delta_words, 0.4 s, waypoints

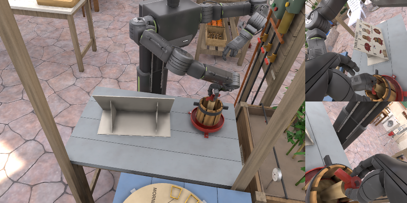R 361 867 950, 5 100 -3, -37 4 93, 19, tips 14 24 105, 21 54 105, 5 56 104, -9 36 47, -18 35 43. L 420 660 1035, 0 100 0, 89 0 46, 52, tips 13 -6 105, 20 -71 105, 6 -71 105, -8 -34 56, -18 -33 50. Base. Camera 1837, 2 69 72, 100 -3 0

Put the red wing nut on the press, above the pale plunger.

R down 3 away 1 cw 16 close 15t502518494i498493498m500490496r500500500l501499501 L right 0 tipaway 0 close 1t500501500i500500500m500500500r500500499l500500500 B500500500
